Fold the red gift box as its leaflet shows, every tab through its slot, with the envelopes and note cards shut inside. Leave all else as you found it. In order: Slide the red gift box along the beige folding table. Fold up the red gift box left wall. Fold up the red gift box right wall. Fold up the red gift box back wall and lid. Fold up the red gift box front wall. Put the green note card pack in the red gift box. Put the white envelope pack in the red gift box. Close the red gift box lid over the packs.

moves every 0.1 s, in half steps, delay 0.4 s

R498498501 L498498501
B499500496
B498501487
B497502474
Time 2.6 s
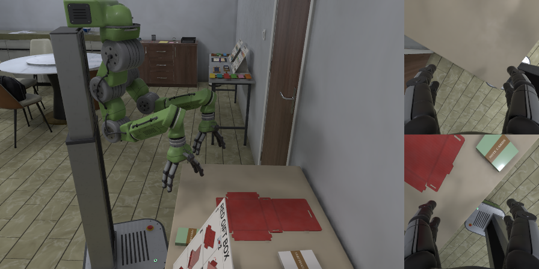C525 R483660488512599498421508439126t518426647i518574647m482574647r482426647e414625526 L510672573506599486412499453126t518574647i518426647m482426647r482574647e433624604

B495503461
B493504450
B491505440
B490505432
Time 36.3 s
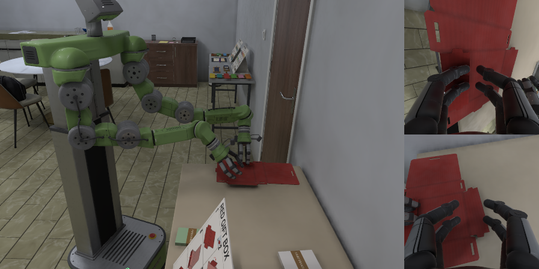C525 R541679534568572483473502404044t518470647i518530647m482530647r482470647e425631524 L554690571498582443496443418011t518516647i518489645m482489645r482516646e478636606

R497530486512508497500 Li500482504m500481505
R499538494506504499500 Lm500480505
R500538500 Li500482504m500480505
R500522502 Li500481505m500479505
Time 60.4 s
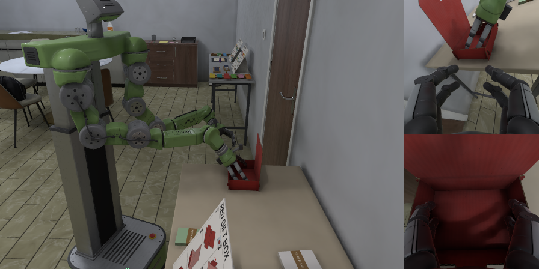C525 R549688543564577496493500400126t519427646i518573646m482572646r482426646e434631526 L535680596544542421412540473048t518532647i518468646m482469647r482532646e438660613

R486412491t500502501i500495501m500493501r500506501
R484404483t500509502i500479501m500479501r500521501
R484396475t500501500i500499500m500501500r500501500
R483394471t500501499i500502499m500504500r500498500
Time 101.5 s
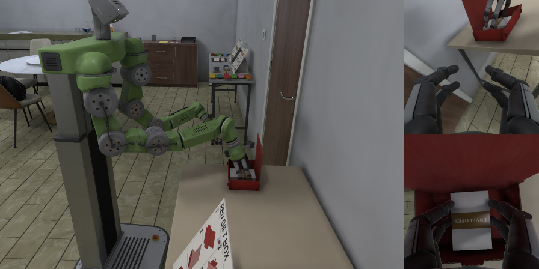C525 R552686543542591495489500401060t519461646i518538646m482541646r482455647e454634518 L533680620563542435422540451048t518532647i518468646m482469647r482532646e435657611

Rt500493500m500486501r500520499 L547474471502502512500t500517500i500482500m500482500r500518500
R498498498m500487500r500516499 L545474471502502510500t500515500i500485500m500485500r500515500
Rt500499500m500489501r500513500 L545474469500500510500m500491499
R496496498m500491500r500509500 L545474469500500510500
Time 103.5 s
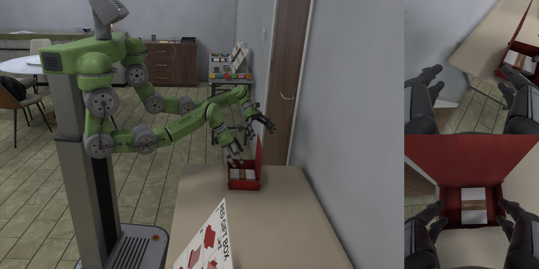C525 R539668546555583494489499401099t519442647i518557646m482557647r482443647e437633515 L579658592539561431410507456109t518563647i518438647m482437647r482562647e481631615

hold
hold
hold
R496500498
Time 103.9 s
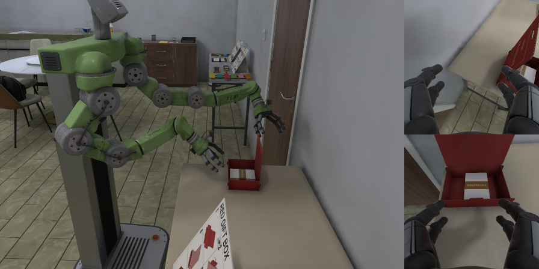C525 R519675549575566495493500400099t519442647i518557646m482558647r482442647e413642504 L588653586533564431410500457109t518563647i518438647m482437647r482562647e492618614

hold
R496502498 L498498500
hold
hold
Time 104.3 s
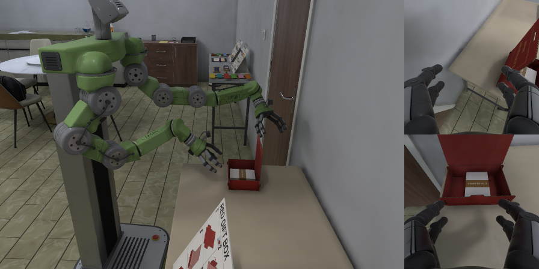C525 R519676550576565495493500400099t519442647i518557646m482558647r482442647e412643503 L589653585533564431410500457109t518563647i518438647m482437647r482562647e492618613

R498498500500500498500
hold
R498504498 L496496494
R506532496 L495496472
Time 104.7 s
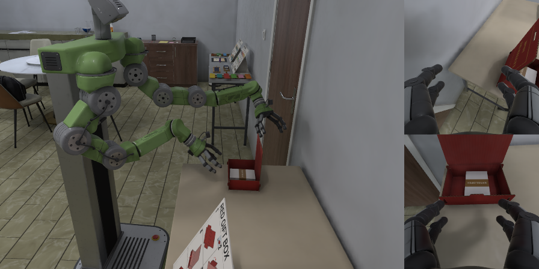C525 R518676549576565495493500400099t519442647i518557646m482558647r482442647e412643503 L589653586533564431410500457109t518563647i518438647m482437647r482562647e492618614

R514556494 L494498446
R520556495 L494500434
R524540495 L494498432
R524522495 L494496434
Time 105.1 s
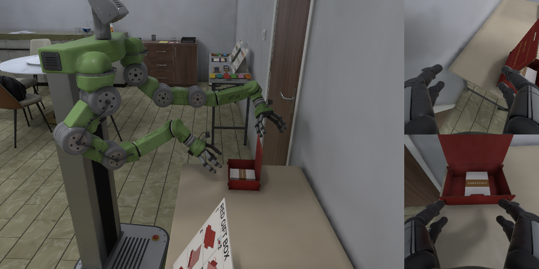C525 R518677549577564495493500400099t519442647i518557646m482558647r482442647e411643503 L589652585533564431410500457109t518563647i518438647m482437647r482562647e492618613

R522510497 L490498440
R512504498 L471496463
L452496489
L442498502
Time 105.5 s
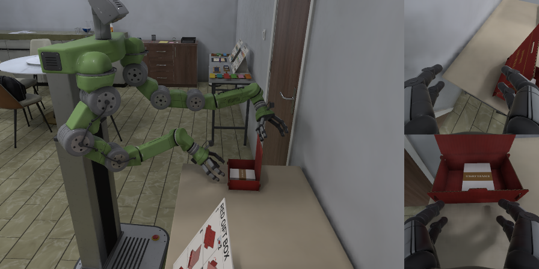C525 R523688549576564495493500400099t519442647i518557646m482558647r482442647e414646504 L588652573533564431410500457109t518563647i518438647m482437647r482562647e491621607

L442502504
R500498500 L444510504
L446518502
L448524503r500502499
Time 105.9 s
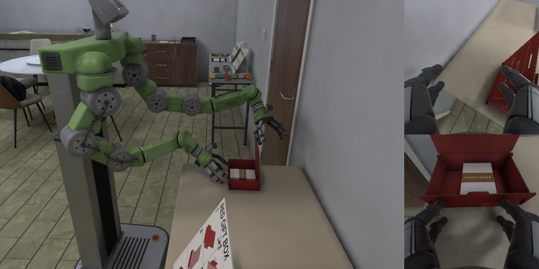C525 R526689548576564495493500400100t519442647i518558646m482558647r482442647e416647506 L583652565533564431410500456109t518563647i518438647m482437647r482562647e486626603

L452528503
L456534501r500503499
L460540501
L466544501
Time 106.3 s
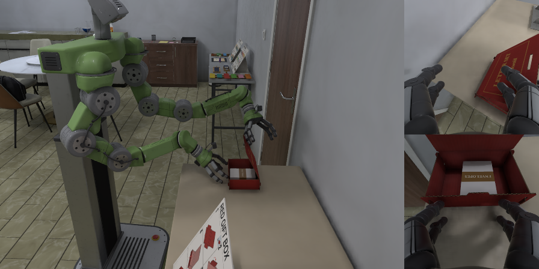C525 R526689548577564495493500400100t518442647i518558646m482558647r482442647e416647506 L571654565534564431410500456109t518563647i518438647m482437647r482562647e475634603

L472546501r500504499
L480538501
L488528500
L494524500
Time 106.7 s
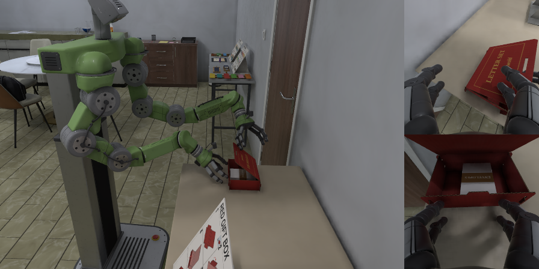C525 R526689548577564495493500400100t518442647i518558646m482558647r482442647e416647506 L562662566534564431410500456109t518563647i518438647m482437647r482561647e466641603

L494524500r500502500
L494520500
L494518500
L496516500
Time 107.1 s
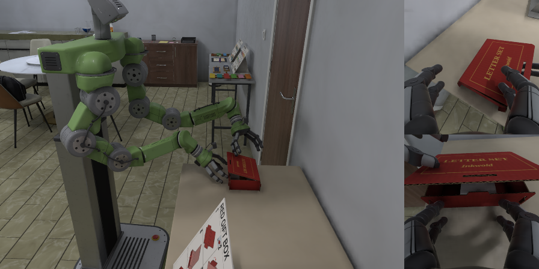C525 R526689548577564495493500400100t518442647i518558646m482558647r482442647e416647506 L558670566533564431410500457109t518563647i518438647m482437647r482564646e461645603

L498514500r500500501
L498514500r500499500
L496514498
L496516498r500497501
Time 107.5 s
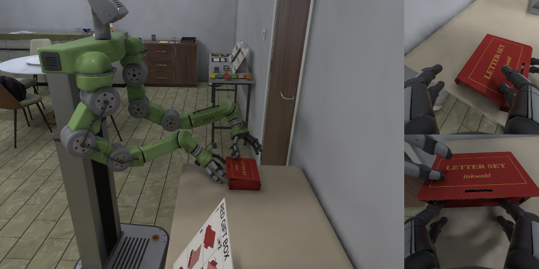C525 R526689548577564495493500400100t518442647i518558646m482558647r482442647e416647506 L557675566533564431410500457109t518563647i518438647m482437647r482565646e460646603

Rt500499500 Lr500497501
hold
Lr500496502
hold
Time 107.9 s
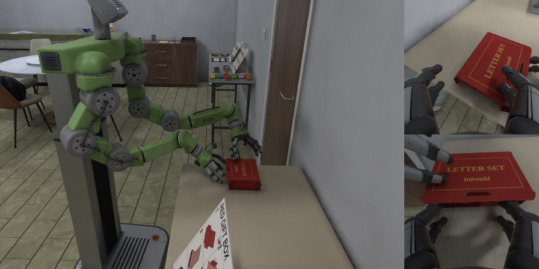C525 R526689548577564495493500400100t518442647i518558646m482558647r482442647e416647506 L557676566533564430410499457109t518563647i518438647m482437647r482566646e460647603

Lr500495502
R500498500t501499500
R502498502 Lr500494502
L496512498
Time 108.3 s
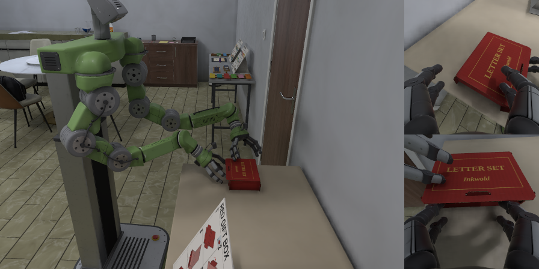C525 R526689548577564495493500400100t518442647i518558646m482558647r482442647e416647506 L557677567532564430410497457109t518563647i518438647m482437647r482565646e461646603

Lr500493502
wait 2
R474492497t500499499 L498496498r500493502
R448482491 L498478502
R443468462 L500458514r500493501
R454456439t500501500 L499446528r500501500
R471470453t500501501 L501442544r500504499e512484516
L502444556e519482523
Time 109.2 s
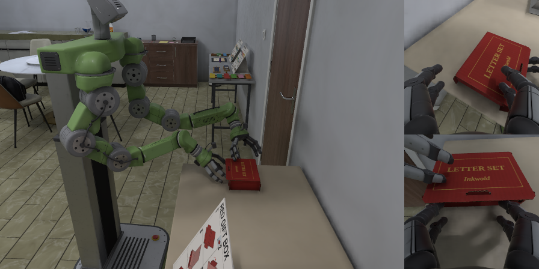C525 R524689548577564495494500400100t519441647i518558646m482558647r482442647e415646505 L557676566532564430410497457109t518563647i518438647m482437647r482564647e461646603

R500500498 L504444562r500503499
L506448558
L503466536
L498486512
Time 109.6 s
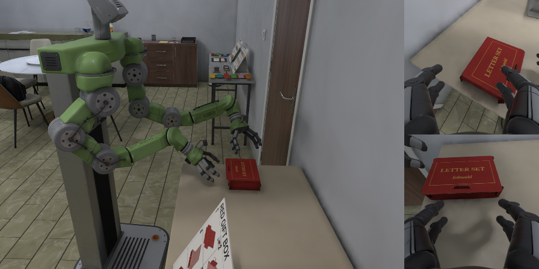C525 R515682540577564496494501400100t519442646i518558646m482558647r482442647e405644497 L557666572533564431410500456109t518563647i518438647m482437647r482560648e462643605

hold
hold
hold
hold
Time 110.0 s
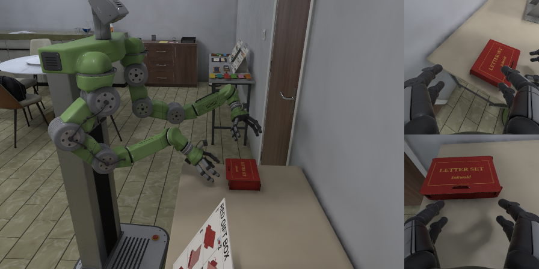C525 R515682540577564495493500400100t519442647i518558646m482558647r482442647e405644498 L558657584533564431410500457109t518562647i518438647m482437647r482563647e465639610

hold
L500500498
hold
hold
hold
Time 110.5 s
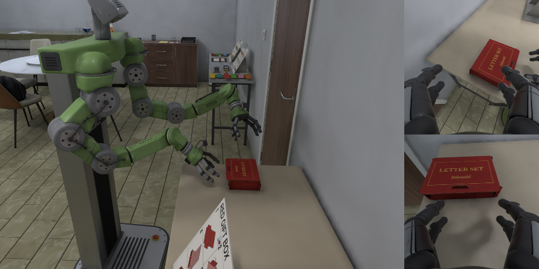C525 R515682539577564495493500400100t519442647i518558646m482558647r482442647e405644497 L558656584533564431410500457109t518562647i518438647m482437647r482563647e465639610

R498466498
R498430498
R498418500e508490506
R498424500e512500508 Le502500500
R498452500e510502508 L498498500
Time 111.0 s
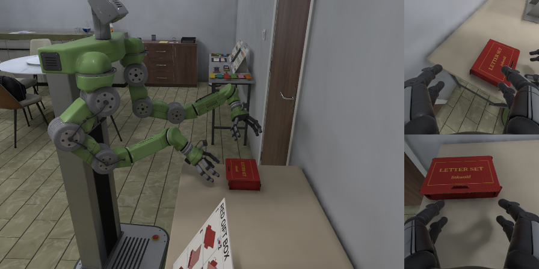C525 R515682539577564495493500400100t519442647i518558646m482558647r482442647e405644497 L558657584533564431410500457109t518562647i518438647m482437647r482563647e466639610

Re506500504
hold
hold
R498498498
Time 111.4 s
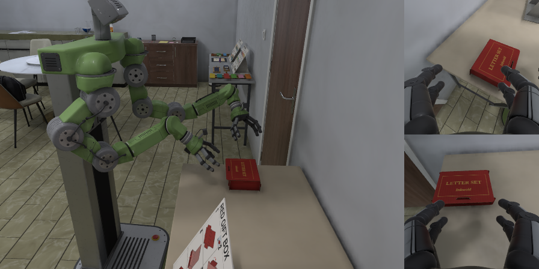C525 R515666539577564495494500400100t519442647i518558646m482558647r482442647e406642498 L558657584533564431410500457109t518562647i518438647m482437647r482563647e466639610

hold
hold
hold
hold
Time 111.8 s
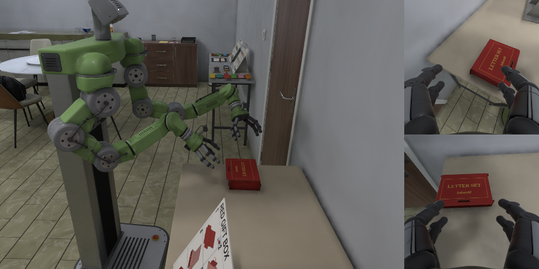C525 R515664539577564495493500400100t519442647i518558646m482558647r482442647e406642499 L558657584533564431410500457109t518562647i518438647m482437647r482563647e466639610

hold
hold
hold
hold
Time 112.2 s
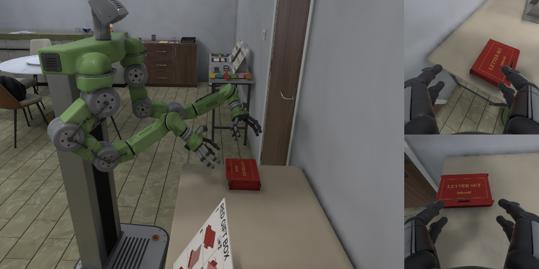C525 R515664539577564495493500400100t519442647i518558646m482558647r482442647e406642499 L558657584533564431410500457109t518562647i518438647m482437647r482563647e466639610

hold
hold
hold
hold
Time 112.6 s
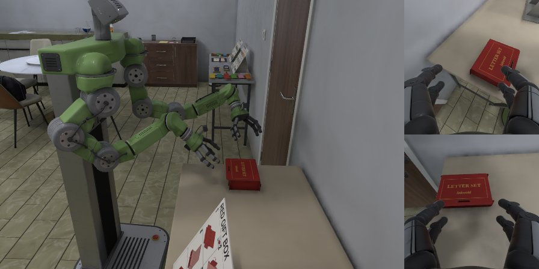C525 R515664539577564495493500400100t519442647i518558646m482558647r482442647e406642499 L558657584533564431410500457109t518562647i518438647m482437647r482563647e466639610

done
